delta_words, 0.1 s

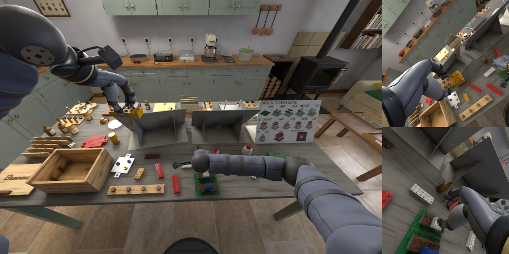R 50 610 362, 16 99 2, -4 -2 100, 43, tips 15 17 124, 24 75 125, 7 76 125, -10 40 61, -21 39 56. L -203 227 327, 0 100 0, -14 0 -99, 25, tips 15 -26 124, 23 -67 125, 6 -67 125, -10 -43 56, -22 -42 51. Base. Head 0 43. Camera 711, 0 68 73, 100 0 0

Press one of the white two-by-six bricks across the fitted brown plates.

R left 41 down 4 away 29 tipnear 1 tipleft 5 open 1t500499500i500500500m500500500r500500504l501499502 L left 1 close 15t503467487i498517494m499518493r500500500l500500500 B500500500 E501500
